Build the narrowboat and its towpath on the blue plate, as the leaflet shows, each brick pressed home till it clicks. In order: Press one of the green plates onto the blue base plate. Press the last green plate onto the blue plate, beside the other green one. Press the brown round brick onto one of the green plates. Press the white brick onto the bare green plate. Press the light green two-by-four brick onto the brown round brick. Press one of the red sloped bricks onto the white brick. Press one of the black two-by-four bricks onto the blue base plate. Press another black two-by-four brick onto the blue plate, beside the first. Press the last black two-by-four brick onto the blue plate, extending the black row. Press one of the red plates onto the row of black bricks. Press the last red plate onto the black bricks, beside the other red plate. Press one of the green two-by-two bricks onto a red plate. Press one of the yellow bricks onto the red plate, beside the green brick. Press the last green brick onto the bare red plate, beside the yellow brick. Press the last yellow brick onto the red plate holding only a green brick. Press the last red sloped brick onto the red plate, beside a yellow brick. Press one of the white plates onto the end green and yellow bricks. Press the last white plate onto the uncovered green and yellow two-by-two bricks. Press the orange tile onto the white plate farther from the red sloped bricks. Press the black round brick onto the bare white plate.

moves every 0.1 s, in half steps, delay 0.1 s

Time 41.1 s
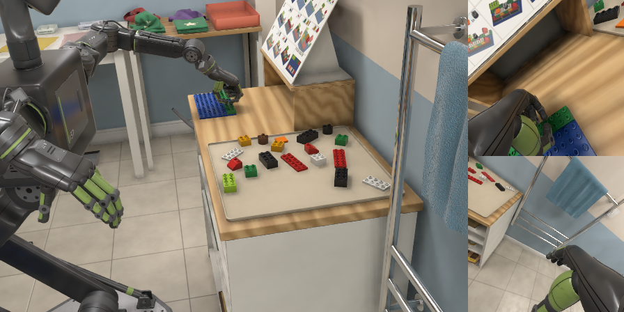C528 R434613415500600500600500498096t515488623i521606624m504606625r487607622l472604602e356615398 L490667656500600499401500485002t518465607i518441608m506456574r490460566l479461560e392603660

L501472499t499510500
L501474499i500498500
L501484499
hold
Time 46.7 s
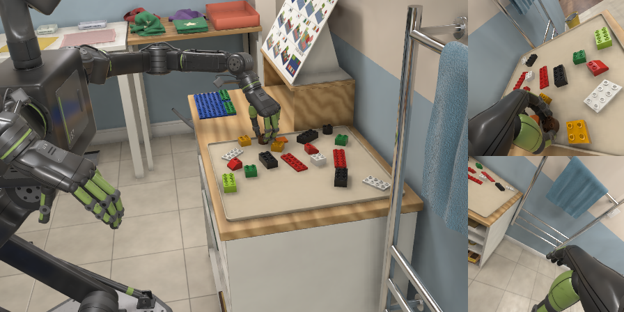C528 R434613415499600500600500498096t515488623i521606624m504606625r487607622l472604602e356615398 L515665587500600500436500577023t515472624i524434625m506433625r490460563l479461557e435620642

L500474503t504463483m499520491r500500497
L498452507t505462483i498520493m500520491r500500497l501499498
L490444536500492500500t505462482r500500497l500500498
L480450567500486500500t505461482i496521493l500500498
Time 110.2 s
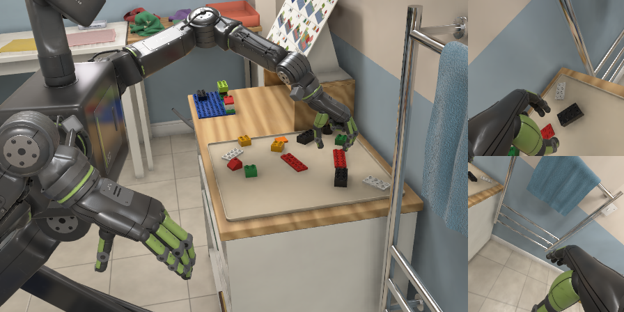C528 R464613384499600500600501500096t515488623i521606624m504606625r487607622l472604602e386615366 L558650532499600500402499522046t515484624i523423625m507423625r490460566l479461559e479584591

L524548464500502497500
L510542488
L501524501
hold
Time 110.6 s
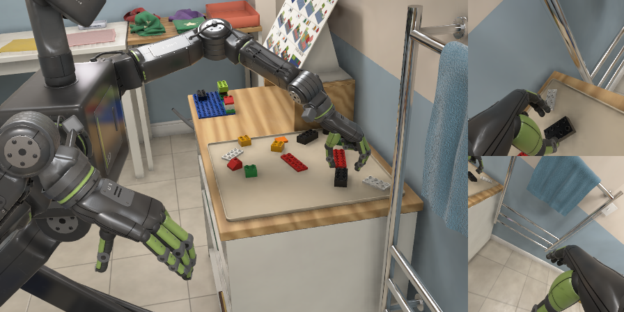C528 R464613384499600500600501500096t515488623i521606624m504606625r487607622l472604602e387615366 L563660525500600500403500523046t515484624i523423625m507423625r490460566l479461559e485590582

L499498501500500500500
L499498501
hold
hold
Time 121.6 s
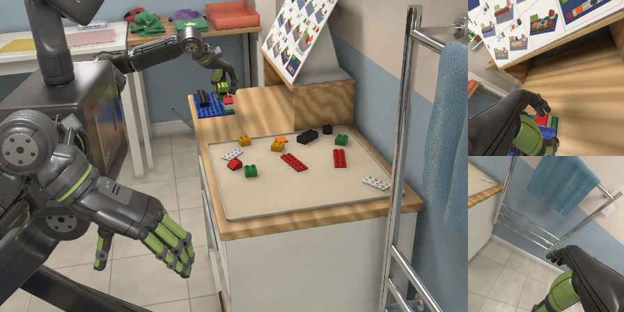C528 R463613385500600500600500500096t515488623i521606624m504606625r487607622l472604602e386614366 L491649635501600499435500424046t515484624i524423625m506423625r490459566l479460558e402615627

L558498409499432499500
L559496411500430497500
L561498409500430497500
L564498410500432497500
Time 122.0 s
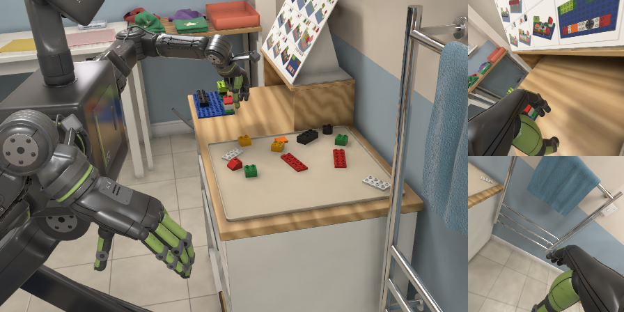C528 R463613385500600500600500500096t515488623i521606624m504606625r487607622l472604602e386614366 L502649617504600500473501404046t515484624i524423625m506423625r490459566l478461559e425600628

L571496414499436496500
L578496419499438496500
L586498428500440497500e625476408
L591498436502444496500
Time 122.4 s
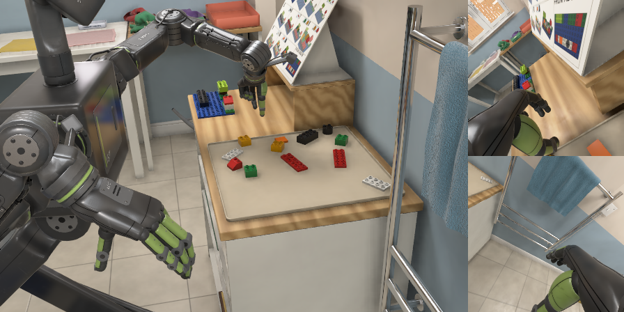C528 R463613384500600500600500500096t515488623i521606624m504606625r487607622l472604602e386614366 L516649599506600501521500402046t515484624i524423625m506423625r490459566l478461559e457588615

L593496453502452496500
L592498468500458497500
L582512480500464497500
L571530486502472496500
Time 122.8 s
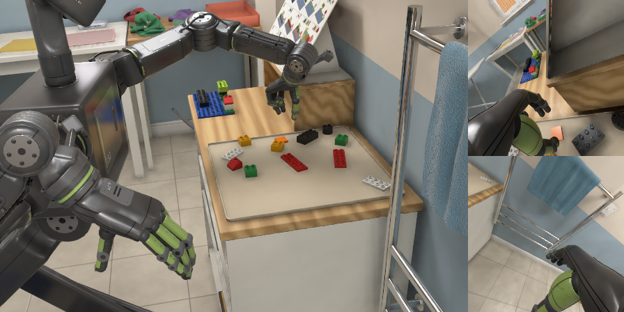C528 R464613384499600500600501500096t515488623i521606624m504606625r487607622l472604602e387615366 L536649588506600504556500417046t515484624i524423625m506423625r490459566l478461559e479588593

L554542494503480497500
L530546500
L510538505500496497500
L501518507
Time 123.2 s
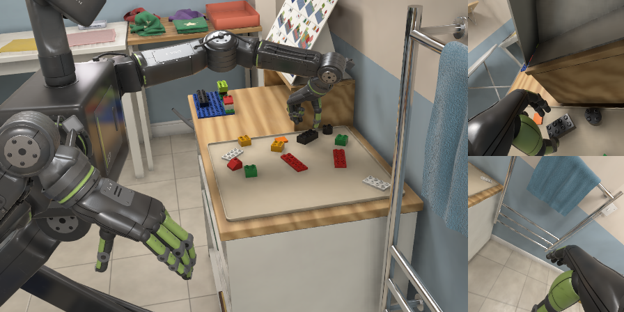C528 R464613384499600500600501500096t515488623i521606624m504606625r487607622l472604602e386615366 L548659585505600506568501427046t515484624i524423625m506423625r490459566l478461559e489599576

hold
hold
hold
hold
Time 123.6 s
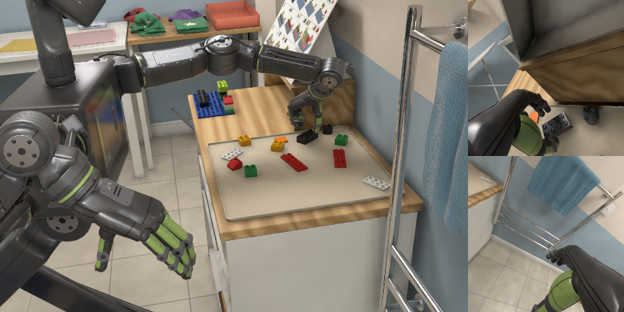C528 R464613384499600500600501500096t515488623i521606624m504606625r487607622l472604602e386615366 L548660585506600506569500427046t515484624i524423625m506423625r490459566l478461559e489599576

hold
L496500504
hold
hold
L500498503
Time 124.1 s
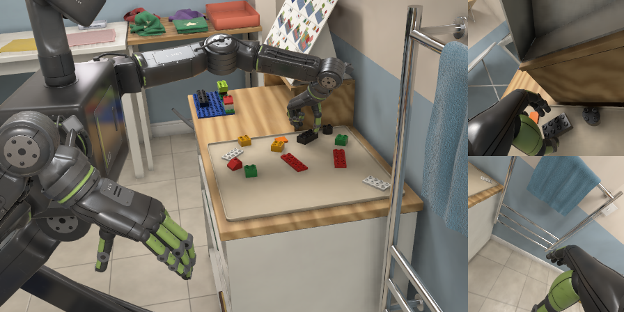C528 R464613384499600500600501500096t515488623i521606624m504606625r487607622l472604602e386615366 L547661586506600506569500427046t515484624i524423625m506423625r490459566l478461559e489599577

hold
Lt500497500i500503500m500504500
L501512504t500495500i500505500m500505500
L505528506m500505500
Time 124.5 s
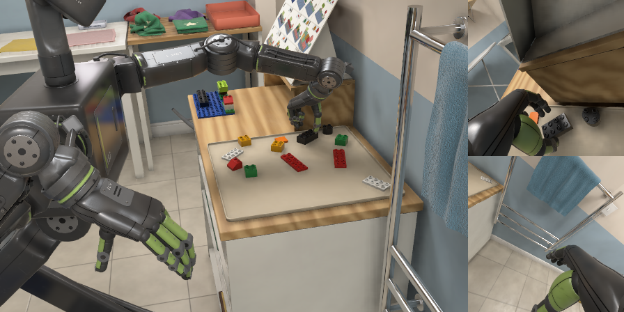C528 R464613384499600500600501500096t515488623i521606624m504606625r487607622l472604602e386615366 L547661586506600506569500427043t515482624i524424625m506425625r490459566l478461559e489599577

L505530506t500496500i500505500m500505500
L503518503500502500500t500496500i500505500m500505500
L500506503i500505500m500505500
Lt500496500i500505500m500505500
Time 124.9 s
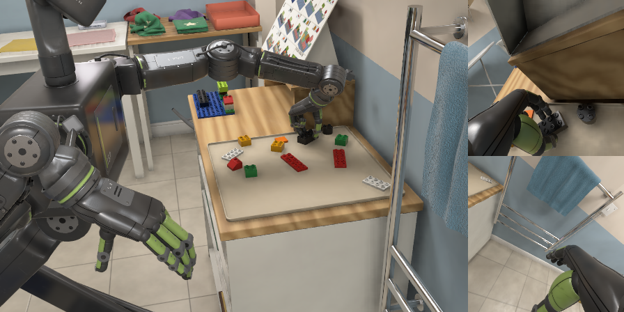C528 R464613384499600500600501500096t515488623i521606624m504606625r487607622l472604602e386615366 L548666586506600506568500427031t515477624i524431625m506431625r490459566l478461559e489603575

Lt500501500i500502500m500501500
L499500501t501487497i499505499m500505498r500500499
Lt502471490i498512496m499513494r500500497l501499498
Lt504458482i497520493m499519491
Lm499519491r500500497l501500497
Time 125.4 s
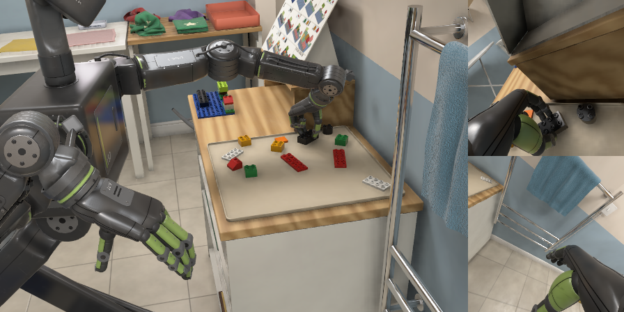C528 R464613384499600500600501500096t515488623i521606624m504606625r487607622l472604602e386615366 L548666586506600506568500427026t515474624i524433625m506434625r490459564l479460558e489603575

Lt505460482i497521493m499521491r500500497l500500498
L499498501l500500498
L499482501r500500497l500500498e500482497
L497462503e498472504
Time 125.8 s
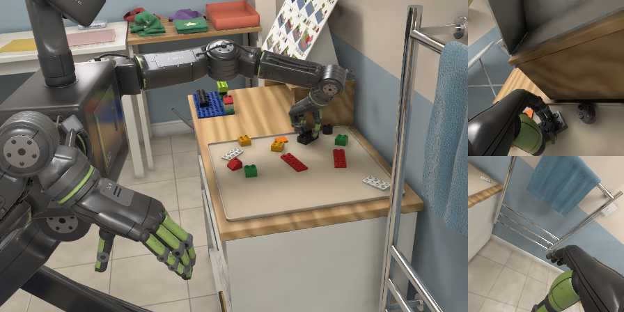C528 R464613384499600500600501500096t515488623i521606624m504606625r487607622l472604602e386615366 L548665586507600506568500427021t515471623i523435625m506436625r490459561l479460555e489603575

L481454506500508500500t506462482i498521492m499521491r500499497l500499498
L460450509500516500500
L441456513499526501500t506461481i497518493r500499498l500499498
L427478518499534501500t503478488i497513495m498511495l500499498
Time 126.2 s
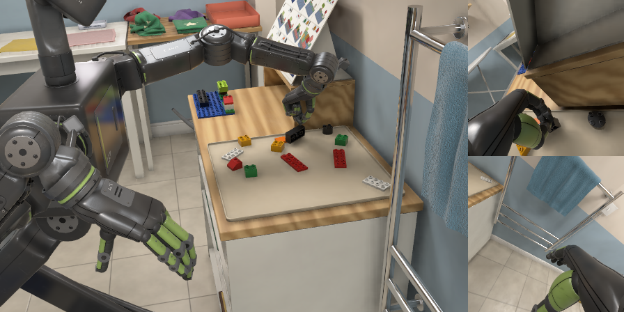C528 R464613384499600500600501500096t515488623i521606624m504606625r487607622l472604602e386615366 L541654588507600505559500419000t517452618i524446622m508449621r490459557l478459552e483592588

L418494523499540501500t498512507i500495503m499496505r500501506l501501505
L438500518500532503500t499510507i500498503m500497505r500501509l501502508e449484563
L474500507t499508505i500501501m502497504e479490522
L497500500t499500502i500504500m501502501
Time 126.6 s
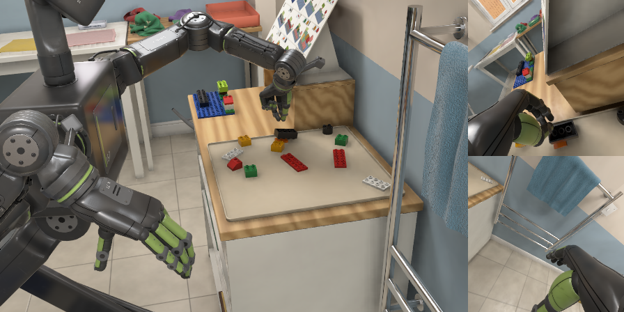C528 R463613385500600500600500500096t515488623i521606624m504606625r487607622l472604602e386614366 L529654591508600504541500409000t516459624i524443625m506447625r490460564l479461558e472589601

Lt500497500i500505500
Lt500497499m500501499
Lt502480492i498509496m499510495r500500498l500500498
L499496501t503474488i497511494m499513493
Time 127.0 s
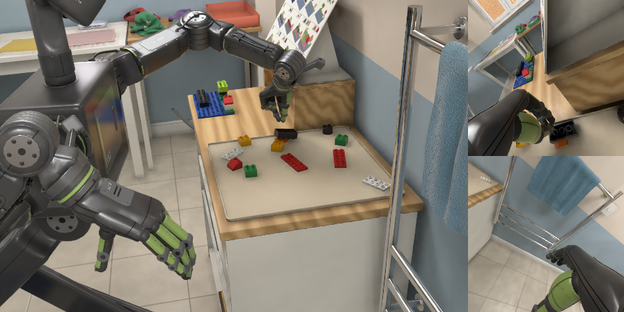C528 R464613384499600500600501500096t515488623i521606624m504606625r487607622l472604602e386615366 L530654591508600504541500409000t515458624i524448626m506449625r490459566l479461560e472588602

L499478501t501490495i500498499m500500498
L501454501499504501500t500522503i501477503m500474503r500500501l500500501
L501428501494524505500t500541503i500464501m501459503r500500502
L501412501492546512500t499545502i501468500m501463501
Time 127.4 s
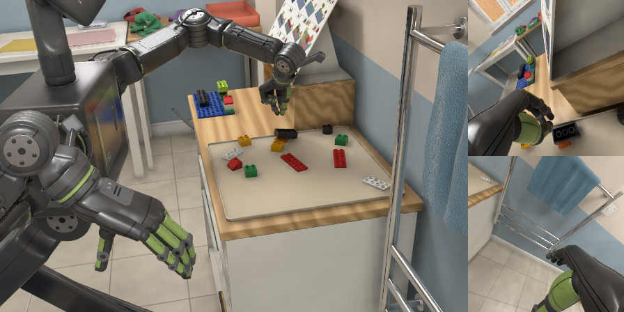C528 R464613384499600500600501500096t515488623i521606624m504606625r487607622l472604602e386615366 L530645591506600502535500406030t516472625i525427627m505428627r490460565l479461559e470585603

L504406502489568521500i499480498m502479499l500500501e470456514
L510414499489582526500e471458510
L519440491494590529500e487474501
L525474486499592531500e499488496
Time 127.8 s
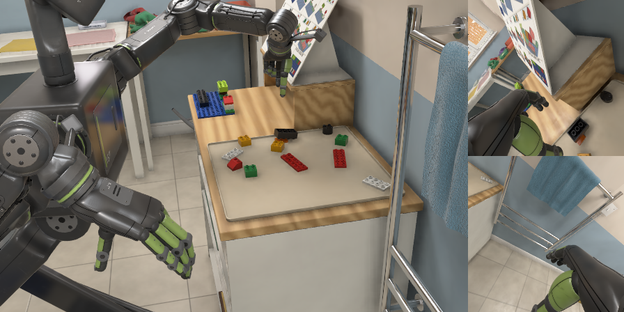C528 R463613384500600500600500500096t515488623i521606624m504606625r487607622l472604602e386614366 L530628591490599496487495401077t515499624i524407626m507407626r490460566l479461560e465578605

L525518486503592530500e503504500
L515558489507590529500e500518508
L505582493513590529500e496528514
L500588494517590525500e494528517
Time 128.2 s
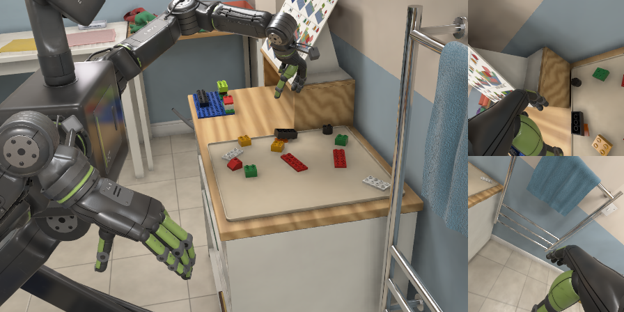C528 R464613384499600500600501500096t515488623i521606624m504606625r487607622l472604602e386614366 L534634588471595514430489430078t515500624i524407625m507407626r490459566l479461560e465578605

L497590494517580519500
L496588496515562513500
L496572498508536506500
L497548500501512501500
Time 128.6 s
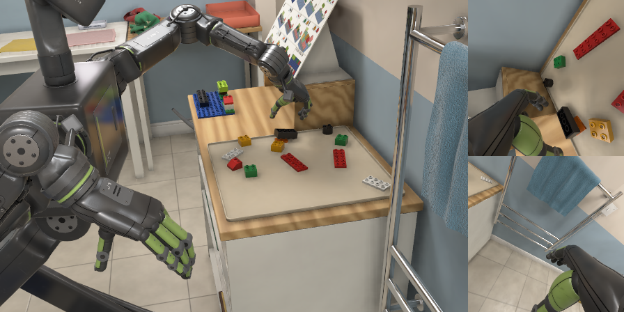C528 R463613384500600500600500500096t515488623i521606624m504606625r487607622l472604602e386615366 L534653588473587541405483473078t515500624i524407625m507407626r490459566l479461560e465585608

L499524501
hold
hold
hold
L499512501
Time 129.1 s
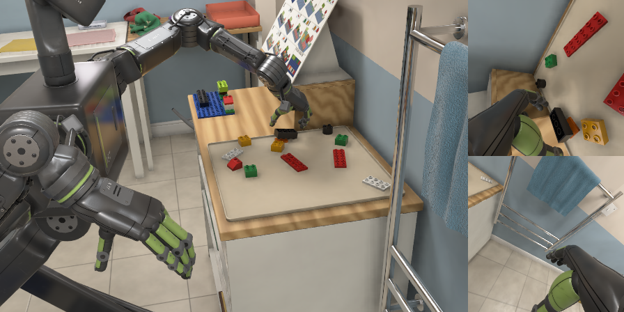C528 R463613384500600500600500500096t515488623i521606624m504606625r487607622l472604602e386615366 L534657588474587542405483475078t515500624i524407625m507407626r490459566l479461560e465588608

L499524501
L497530503
L497528503e504508499
L496524504e501502499
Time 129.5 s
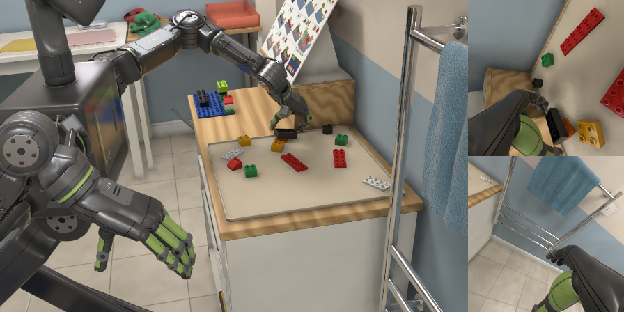C528 R463613384500600500600500500096t515488623i521606624m504606625r487607622l472604602e386615366 L534661588474587542405483475078t515500624i524407625m507407626r490459566l479461560e466589608

L497516506
L497508506
hold
hold
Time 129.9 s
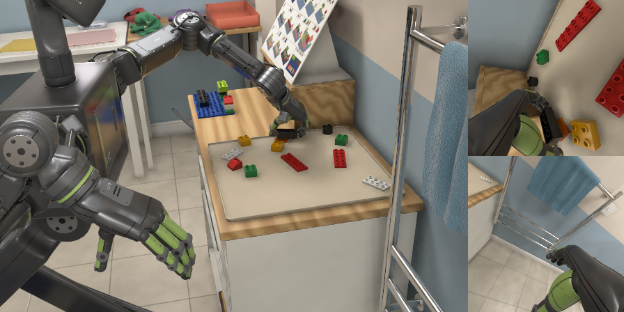C528 R463613384499600500600501500096t515488623i521606624m504606625r487607622l472604602e387615366 L533665589474587542405484475078t515500624i524407625m507407626r490459566l479461560e466590608

Lt500494500i500505500m500504499
hold
Lt500494500i500505500m500505500
Lt500495500i500506500m500505500
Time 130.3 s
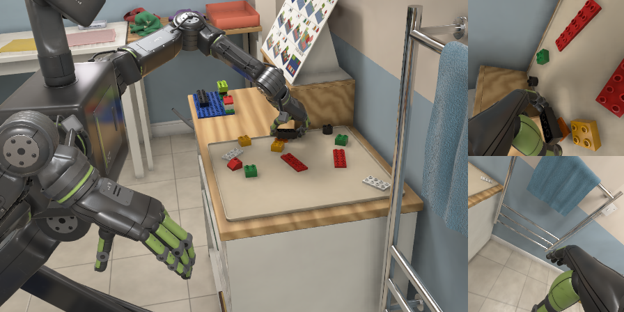C528 R463613384500600500600500500096t515488623i521606624m504606625r487607622l472604602e387615366 L533665589474587542405484475070t515495624i524410625m507410625r490459566l479461560e466590608

Lt500495500m500505500
Lt500495500i500506500m500505500
Lt499500500i500505500m499500500
Li500501500
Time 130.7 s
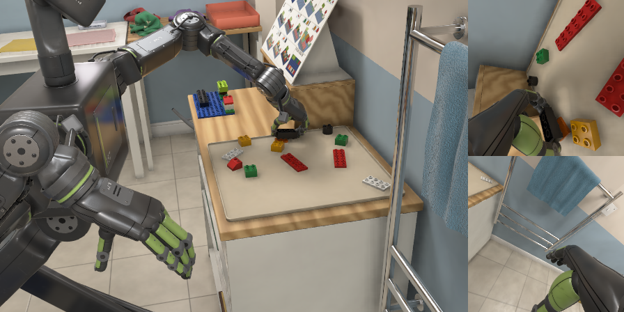C528 R463613384500600500600500500096t515488623i521606624m504606625r487607622l472604602e387615366 L533665589474587541405483475061t515491624i524415625m507415625r490459566l479461560e466590608

Lt501490500i500503500m500504500r500500499l500500499
Lt502480499i499507500m500509499r500500497l501500497
Lt502474497i499511500m500512498
Lt502476497r500500497l501500497
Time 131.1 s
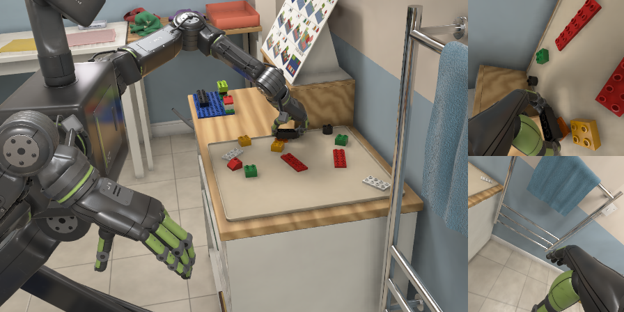C528 R463613384500600500600500500096t515488623i521606624m504606625r487607622l472604602e387615366 L533665589474587541405483475059t515489625i524416625m506415625r490459564l479461558e466590608

Lt502476496i499513499m500513498r500500497
Ll500500498
Lr499500497l500500498
hold
Lm500512498r500499497l500499498
L500496500
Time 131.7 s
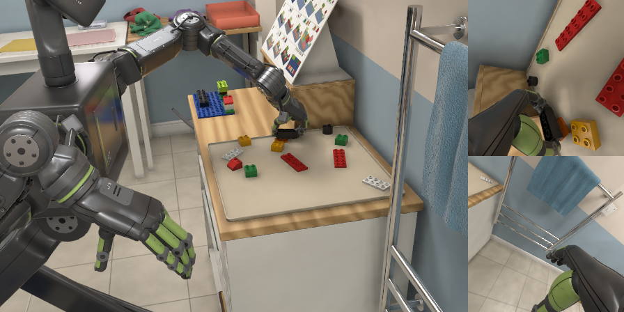C528 R463613384499600500600501500096t515488623i521606624m504606625r487607622l472604602e387615366 L533665589474587541405483475058t515489624i524416626m506416625r490460559l479461554e466590608

L499480501499500499500
L496462504492500497500r499499498l500499498
L472454517478500490500
L448458531461498484500
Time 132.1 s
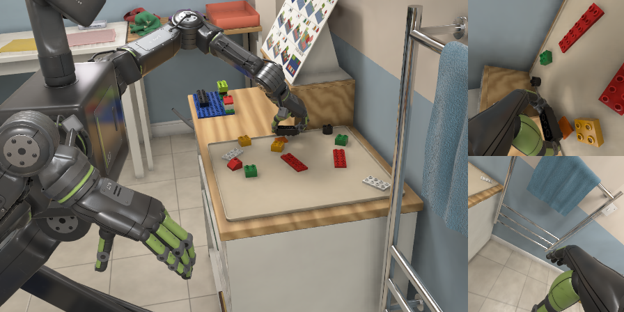C528 R464613384499600500600501500096t515488623i521606624m504606625r487607622l472604602e387615366 L533661589475588539404484475058t515489624i524416626m506416625r490459557l479459552e464589610

L429474540450498478500r500498499l500499500
L423494543446498476500
L424504542444498478500
L429504540444498478500
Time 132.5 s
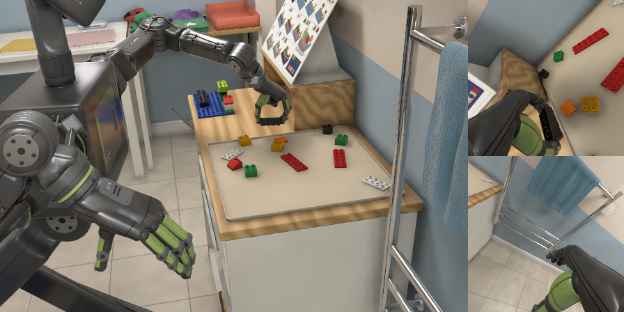C528 R463613385500600500600500500096t515488623i521606624m504606625r487607622l472604602e387615366 L520656596489599508403491478058t515489624i524416626m506416625r490457556l478458551e435597626

L430504539445498475500
L430506539445496475500e358572486
L427508542444496478500e374572471
L429512543444498478500e391574461
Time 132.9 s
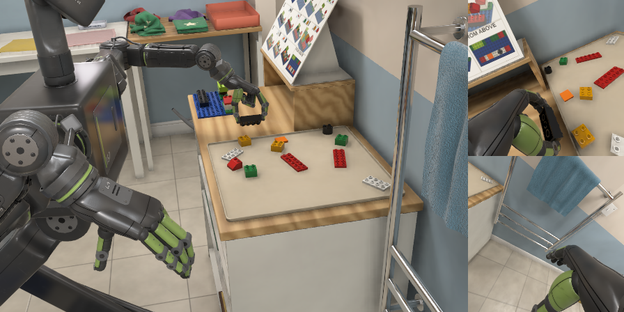C528 R463613385500600500600500500096t515488623i521606624m504606625r487607622l472604602e386614366 L503657604509593464402501479058t515489624i524416626m506416625r490457556l478458551e396616625

L434530538449498479500e416576455
L446548530454498479500
L471550516468500486500
L491544505482500492500
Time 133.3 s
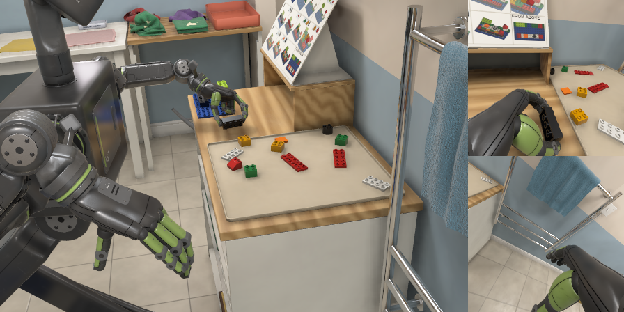C528 R463613385500600500600500500096t515488623i521606624m504606625r487607622l472604602e386614366 L491662610522574436403508476058t515489624i524416626m506416625r490457556l478458551e384628618

L501524499
L500510497499500501500
hold
Lt497477497m499512498
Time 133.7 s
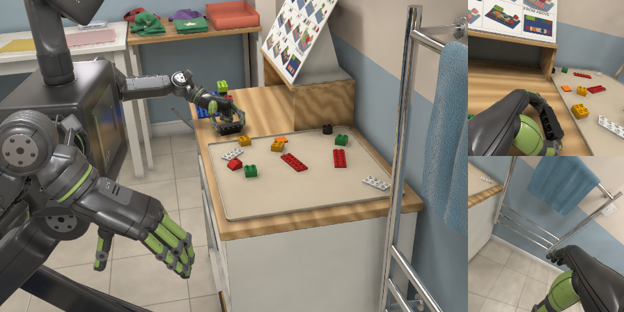C528 R463613384500600500600500500096t515488623i521606624m504606625r487607622l472604602e386614366 L490667611525567430404510475058t519489624i524416625m506416625r490457556l478458551e383633616

L503500500500500500500
hold
Lt496476496i500513499m500511498
hold
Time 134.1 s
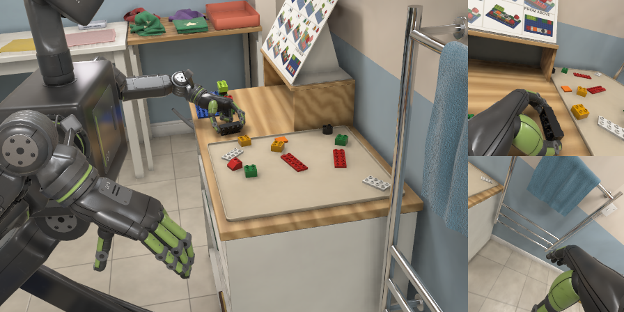C528 R463613385500600500600500500096t515488623i521606624m504606625r487607622l472604602e386614366 L490667611525567430404509475058t518489625i523416625m506417625r490457556l478458551e384634616

L503500500500500500500
hold
hold
hold
